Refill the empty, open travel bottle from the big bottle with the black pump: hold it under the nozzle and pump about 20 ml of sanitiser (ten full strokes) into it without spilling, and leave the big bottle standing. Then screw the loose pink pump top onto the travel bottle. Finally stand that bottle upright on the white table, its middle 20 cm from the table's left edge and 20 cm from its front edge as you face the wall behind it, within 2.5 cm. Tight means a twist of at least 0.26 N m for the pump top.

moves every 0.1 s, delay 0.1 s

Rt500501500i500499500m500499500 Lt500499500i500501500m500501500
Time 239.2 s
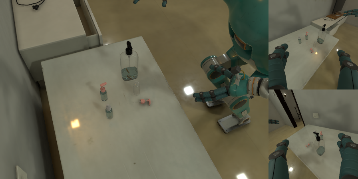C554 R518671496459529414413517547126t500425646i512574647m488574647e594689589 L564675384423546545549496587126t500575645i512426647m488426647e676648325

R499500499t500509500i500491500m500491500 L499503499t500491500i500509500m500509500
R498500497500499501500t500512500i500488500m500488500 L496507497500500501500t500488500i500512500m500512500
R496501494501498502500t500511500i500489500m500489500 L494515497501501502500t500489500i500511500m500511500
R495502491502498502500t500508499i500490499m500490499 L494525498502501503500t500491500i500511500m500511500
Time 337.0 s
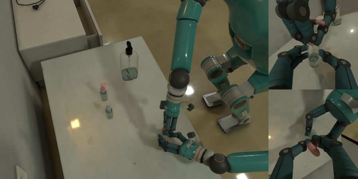C554 R534727365488592464507464407007t500486644i512504644m488517647e555633448 L531736360422527557563538568023t500521645i512480647m488482646e650707334

hold
hold
hold
hold
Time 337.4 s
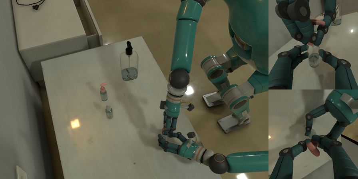C554 R534727365488592464507464407007t500486644i512504645m488517647e555633448 L531736360422527557563538568023t500521645i512480647m488482646e650707334

hold
hold
hold
hold
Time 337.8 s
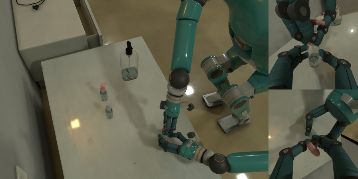C554 R534727365488592464507464407007t500486644i512504645m488517647e555633448 L531736360422527557563538568023t500521645i512480647m488482646e650707334

R498500500t500523488m500470483
R499500501t500509496m500488495
Rt500499500i500501500m500501500
R498499500500499501500t500498500i500502500m500501500 Lt500475490m500528485
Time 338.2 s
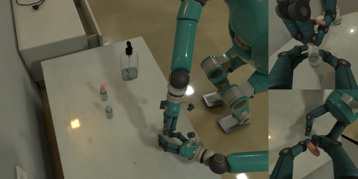C554 R534727365488592463507464407008t500486644i512504645m488517647e555633448 L531737360422527557563538568023t500522645i512481646m488483646e650707334

R496499500501490504500t500497500i500505500m500502500
R495499501503478509500t500497500i500507501m500503500 Lt500472488i500528485m500526487
R495499501505466514500t500488500i500524502m500510499
R496499500506458517500t500484501i500529503m500510500
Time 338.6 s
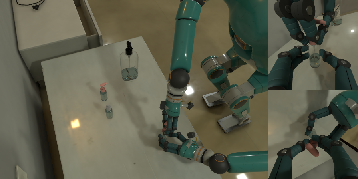C554 R534727365488592463524467409013t500482644i512505643m488520647e554633449 L531736360422526556562538568023t500523646i512482646m488484645e650707334

R496500500506455518500t500490501i500531502m500507500e486512508
R498501501506454519500i500523500e484514509 Lt500471487i500525487m500525488
R499501500506454519500t500501500i500504500
R500500500506455518500t500501500i500494500 Lt500469486i500523489m500523489
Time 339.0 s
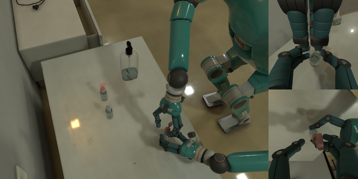C554 R532727365488592463581488443046t500469645i512536646m488528647e548638452 L532737360422526557562538568022t500525646i512485643m488485644e651708335

R500501500506461515500
R500500500504471511500
R500500500502484506500i500497500
hold
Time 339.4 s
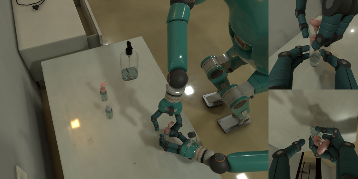C554 R532727365488592463599512496042t500470645i512531646m488528647e546641454 L532737360422526557562539568022t500525646i512485643m488485644e651708335

Li500522490
R500500500500500500500
hold
hold
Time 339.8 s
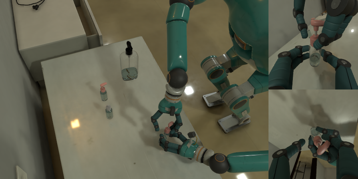C554 R532727365488592463599514501042t500470645i512529646m488528647e545641454 L532737360422526556562539568022t500525646i512485644m488485644e651708335

hold
hold
hold
hold
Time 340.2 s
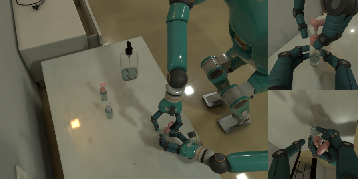C554 R532727365488592463599514501042t500470645i512529646m488528647e545641454 L532737360422526556562539568022t500525646i512485644m488485644e651708335

Lt500468485i500522491m500523490
hold
hold
hold
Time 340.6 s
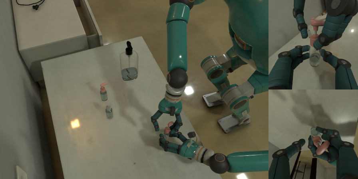C554 R532727365488592463599514501042t500470645i512529646m488528647e545641454 L532737360422526556562539568022t500524646i512485644m488485644e651708335

hold
hold
hold
hold
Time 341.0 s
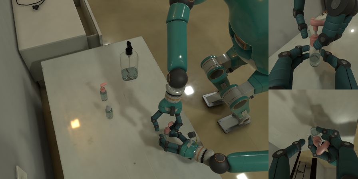C554 R532727365488592463599513501042t500470645i512529646m488528647e545641454 L532737360422526556562539568022t500524646i512485644m488485644e651708335

hold
hold
hold
hold
